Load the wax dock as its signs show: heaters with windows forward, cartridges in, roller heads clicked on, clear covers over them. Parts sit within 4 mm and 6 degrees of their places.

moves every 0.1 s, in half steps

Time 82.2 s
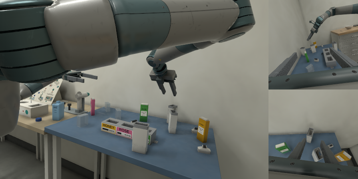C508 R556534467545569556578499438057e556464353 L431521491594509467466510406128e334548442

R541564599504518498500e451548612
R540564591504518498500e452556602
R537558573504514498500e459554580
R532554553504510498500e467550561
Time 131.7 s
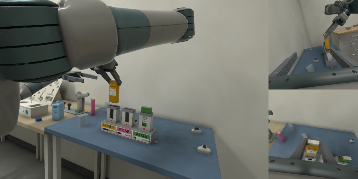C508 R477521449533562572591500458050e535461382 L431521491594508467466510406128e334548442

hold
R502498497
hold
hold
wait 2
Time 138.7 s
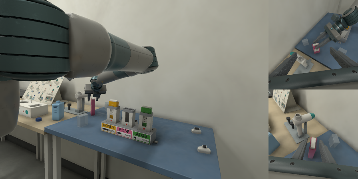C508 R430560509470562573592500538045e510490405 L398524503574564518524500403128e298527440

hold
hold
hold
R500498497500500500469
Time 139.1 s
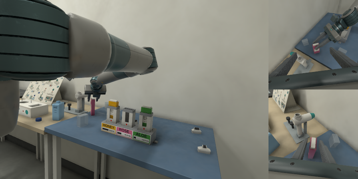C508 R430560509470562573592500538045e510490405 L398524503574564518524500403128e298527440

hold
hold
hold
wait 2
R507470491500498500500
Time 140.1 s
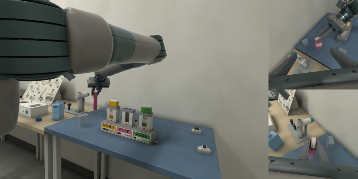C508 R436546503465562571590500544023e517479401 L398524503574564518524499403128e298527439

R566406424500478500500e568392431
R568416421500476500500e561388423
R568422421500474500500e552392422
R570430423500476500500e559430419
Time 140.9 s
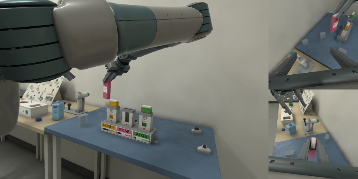C508 R460521476447562558573500568023e544461372 L398524503574564518524499403128e298527439

R583440403502468501500
R584446401500468503500
R588454399500470503500
R588462399500470500500
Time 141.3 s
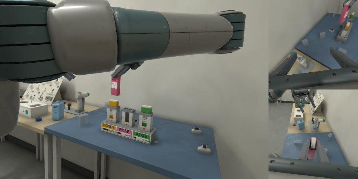C508 R476512459437561547560500580023e557471354 L398524503574564518524500403128e298527439

R592474397500472500500e542534413
R590492400500474500500
R584516408500478500500
R567542423500480500500
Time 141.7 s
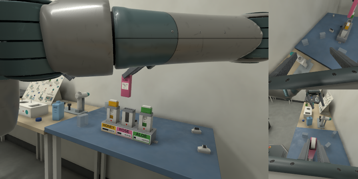C508 R489511445431561539549499587023e564478338 L398524503574564518524500403128e298527439

R544558448500484500500
R524558470
R508538486
R502516494498498499500 L498498499
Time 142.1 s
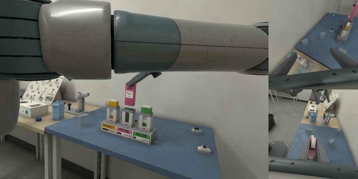C508 R495521438428561534542500591023e566484333 L398524503574565518524500403128e298527439

hold
hold
hold
hold
R500506497
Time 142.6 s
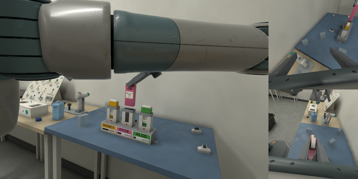C508 R495521438429562533542500591023e566484333 L398524503574565518524500403128e298527439

R500516497499502502500
R500524497
R500524497
R500530497
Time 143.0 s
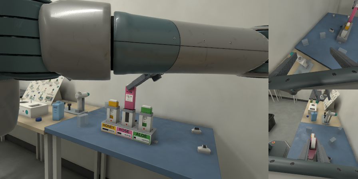C508 R496525438428562533543501590023e566486333 L398524503574564518524500403128e298527439

R498538499500500497500
R497556498e498514509
R500574497
R500594497
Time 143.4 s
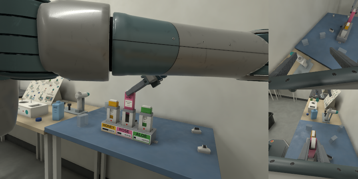C508 R495534438429562534543500590023e566488333 L398524503574564518524500403128e298527439

R501598498
R501594498497500498500
R501584496497500495500
R501562496
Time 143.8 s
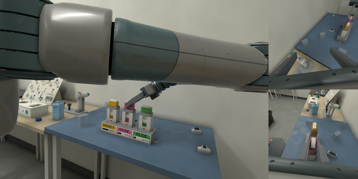C508 R495547438429562533543500590023e566494334 L398524503574564518524500403128e298527440

R501538496497500495500
R500516497497500498500
R500504497498500499500
R500502497
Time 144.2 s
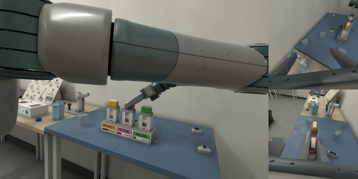C508 R495548438429562533543500590023e566495334 L398524503574564518524500403128e298527440

hold
hold
hold
hold
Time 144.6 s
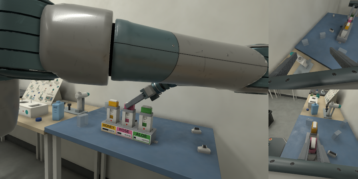C508 R495548438429562533543500590023e566495334 L398524503574564518524500403128e298527440

R500502497498500499516
hold
hold
R500498497500500500500
hold
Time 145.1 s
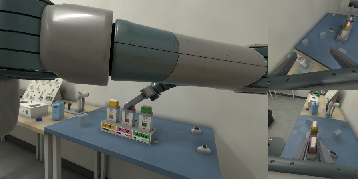C508 R495548438429562533543501590039e566495334 L398524503574564518524500403128e298527440

hold
hold
R519480489500500500533
R539462480503502500500e507480472
R569450465501510498500
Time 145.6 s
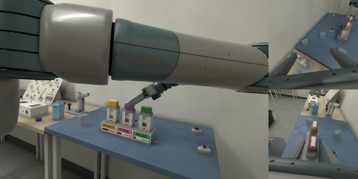C508 R498546436429562533543500590072e567494331 L398524503574564518524499403128e298527440

R587454455501520498500
R605468448500534497500
R614482448498544496500
R618500446495552496500
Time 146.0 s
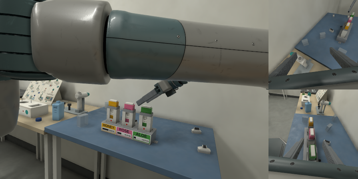C508 R516540428437563545558500581072e569491313 L398524503574564518524500403128e298527439

R618512446495558496500
R619524444495562496500
R619530444495564496500
R618538446495564496500
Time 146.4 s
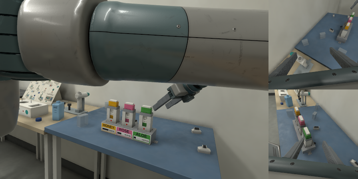C508 R537543419459566563584500554072e567491291 L398524503574564518524500403128e298527440

R618542446495564496500
R615548446494564498500
R613554445494564498500
R611560448493562499500
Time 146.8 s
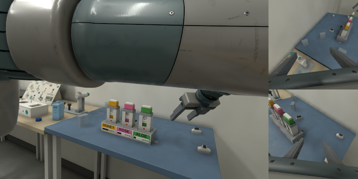C508 R558552409487569571598500518072e564492277 L398524503574564518524500403128e298527440

R608564451496558499500
R601566458496552499500
R590566464496544499500
R570562479497534500500
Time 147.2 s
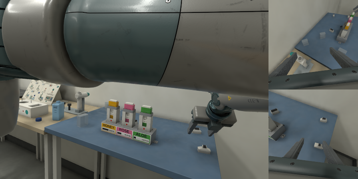C508 R577564401510571570599500485072e562492273 L398524503574565518524500403128e298527440

R550554492497524500500
R527536498
R511516499498506499500
hold
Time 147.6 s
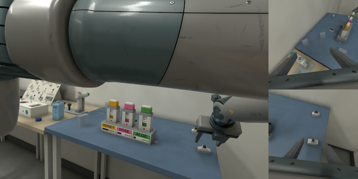C508 R583572401517572567597500475072e563493275 L398524503574565518524500403128e298527440

R498496499
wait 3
R497498500
R497496500
hold
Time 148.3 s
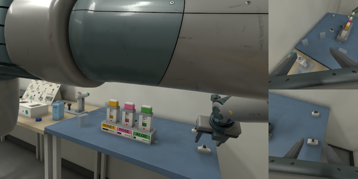C508 R583571401518572567597500475072e564493276 L398524503574565518524500403128e298527440

hold
hold
R502522514
R505546529
R507560536
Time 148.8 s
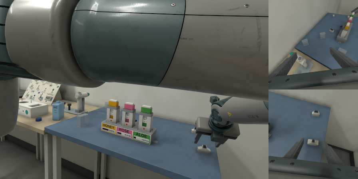C508 R584575403518572567597500475072e565494279 L398524503574564518524500403128e298527440

R507552533
R504534521
R501520511
hold
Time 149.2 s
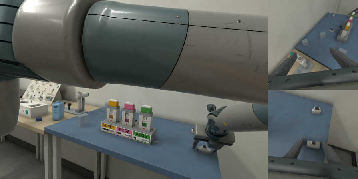C508 R585583408518572567597500475072e566496286 L398524503574565518524500403128e298527440

hold
hold
R500498500500500500466
hold
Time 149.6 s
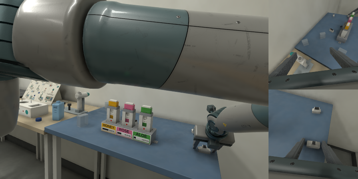C508 R585583408518572567597500475052e566497286 L398524503574565518524500403128e298527440

hold
hold
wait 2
R486472502
R472446506
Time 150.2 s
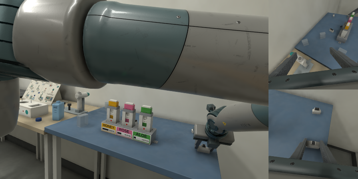C508 R584581409518572567597500475050e566497286 L398524503574565518524500403128e298527440

R453420511500504500500
R437408518
R422406524500506500500
R415406527502506501500
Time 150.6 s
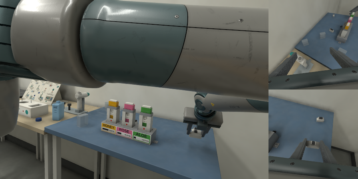C508 R573566412520572567596500472050e566494285 L398524503574565518524500403128e298527440

R409410527502508501500
R406412527500508500500
R403416528500508500500e512488558
R402418529500508500500e514484572
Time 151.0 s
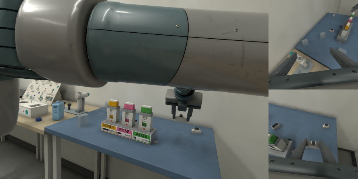C508 R557550417523572566594500467050e567493291 L398524503574565518524500403128e298527440

R401420531500508500500
R398424531500508500500
R395430532500508500500
R394436530500508500500
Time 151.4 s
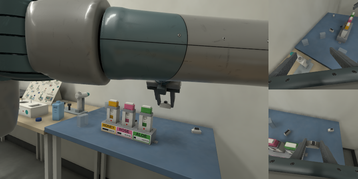C508 R541539422526572565593500462050e569490307 L398524503574565518524500403128e298527440

R394450530500506500500e492476629
R398468528500506500500e488474624
R420498523e484488603
R445524515500504500500
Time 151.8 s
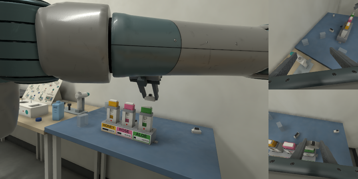C508 R523533428529572564591500459050e567486328 L398524503574565518524500403128e298527440

R472526506
hold
hold
R500500497
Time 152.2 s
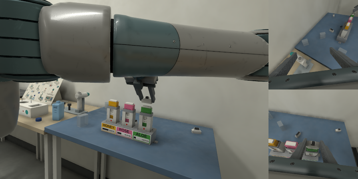C508 R520536429529572563591500458050e566488333 L398524503574564518524500403128e298527440

hold
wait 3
R502500497
hold
hold
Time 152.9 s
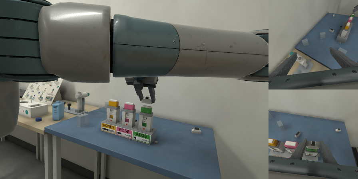C508 R520536428529572563591500458050e566488332 L398524503574564518524500403128e298527440

hold
hold
R498504496
R498510496
R500516497
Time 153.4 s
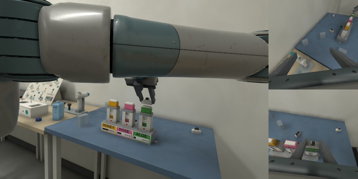C508 R520538428529572563591500458050e567488332 L398524503574564518524500403128e298527440

R500520497
R500530497499498502500
R498538496496498502500
R498540496495500503500
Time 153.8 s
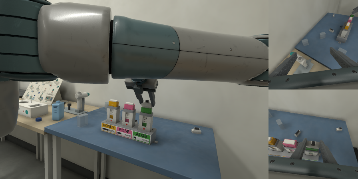C508 R520541428529572564591500458050e567491332 L398524503574564518524500403128e298527440

R498548496492500504500
R498548496
R500538497
R498522496495498503500
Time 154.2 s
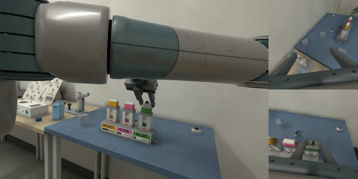C508 R520542428529571564591500458050e567492332 L397524502574564518524500403128e298527440

R500504497497498500500
R500500497
hold
R498500496499500502500
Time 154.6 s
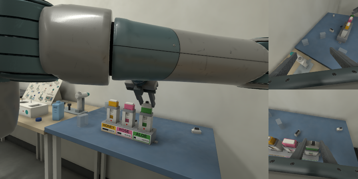C508 R520542428529572564591500459050e567492332 L398524503574565518524499403128e298527440

hold
hold
hold
R498500499499500502516
hold
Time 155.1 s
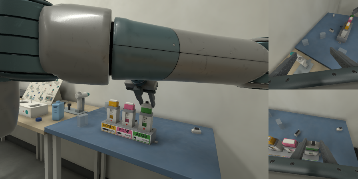C508 R520542428529571564591500458055e567492332 L398524503574564518524500403128e298527440

hold
hold
hold
hold
R498470490500500500506e500478500 Le504502501
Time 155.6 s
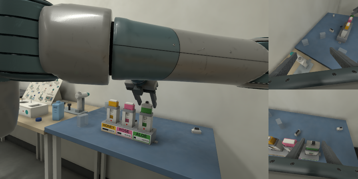C508 R520542428529572563591501458066e567492332 L398524503574564518524500403128e298527440

R498440483e501466493
R506408477500498500500e503448474
R523398478500496500500
R557414489498494499500
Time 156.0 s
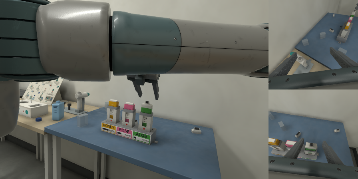C508 R521529425528572564591500459072e567484327 L398524503574564518524500403128e298527440

R589442504498492499500
R612486520499490502500
R618518528500490500500
R615544533500490500500e503520451
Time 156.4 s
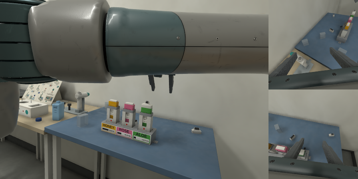C508 R539524428524573564594500465072e569485314 L398524503574564518524500403128e298527440

R611556535500490500500e502518466
R605564535500488500500
R602570536500488500500
R598574537500488500500
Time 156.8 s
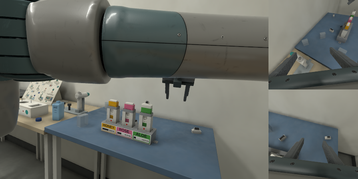C508 R558534435519573565596501471072e569488309 L398524503574565518524500403128e298527440

R597578539500490500500
R594580539500490497500
R591582540500490497500
R590586538498490499500
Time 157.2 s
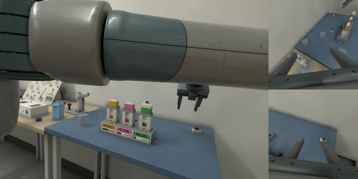C508 R575548442515574566598500478072e569492312 L398524503574565518524500403128e298527440

R587586539500490500500
R581584537500492500500
R572580535500492500500
R557572531
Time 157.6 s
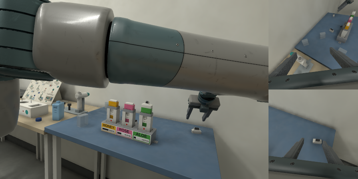C508 R590563449510574566599501484072e568498321 L398524503574565518524500403128e298527440

R544560525500496497500e490526554
R524538514
hold
hold
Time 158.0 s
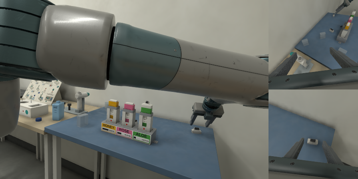C508 R597571452509574566599500486072e567501327 L398524503574565518524500403128e298527440

hold
hold
hold
hold
R496498499
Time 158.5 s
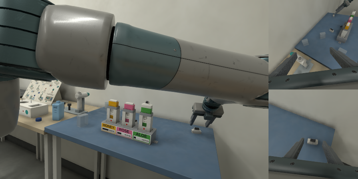C508 R597572452510574566599500485072e567501327 L398524503574565518524500403128e298527440

R494496501
hold
hold
hold
R502522514
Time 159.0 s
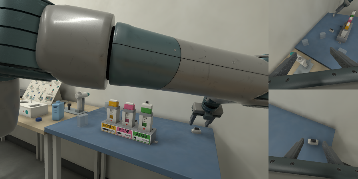C508 R596571452510574566599500485072e567501327 L398524503574565518524500403128e298527440

R504546527
R504560534
R503552531500502500500
R504534521
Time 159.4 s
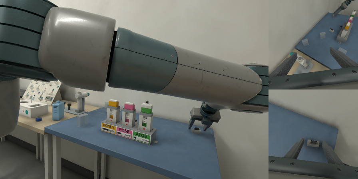C508 R597579457509574566599500486072e565506334 L398524503574565518524500403128e298527440

R501518511
R500508503
hold
hold
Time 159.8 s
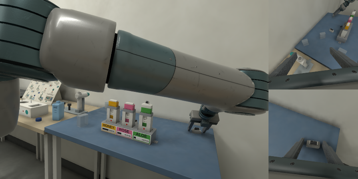C508 R597583459510574566599500485072e564508337 L398524503574564518524500403128e298527440

hold
R498496499500500500466
hold
hold
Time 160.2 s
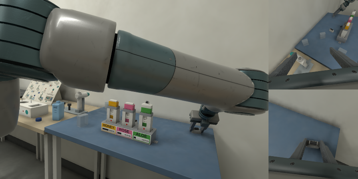C508 R597583459510574566599500485050e564508337 L398524503574565518524500403128e298527440

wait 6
R500496497
hold
hold
R485474496
R468450492
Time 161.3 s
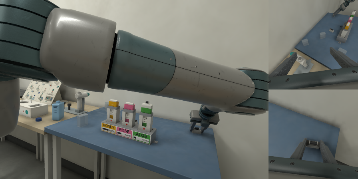C508 R597582459510574566599500485050e564507337 L398524503574565518524500403128e298527440

R443426488500502500500
R424416483500504500500
R411414480500506500500
R405416478500508500500
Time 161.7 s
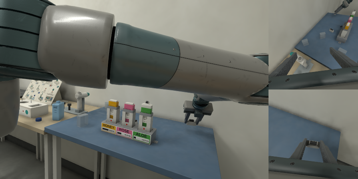C508 R586569457512574566598500482050e567499329 L398524503574564518524500403128e298527440

R401420477499508502500
R397422479499508502500e504466485
R397424479499510502500
R395426478499510502500
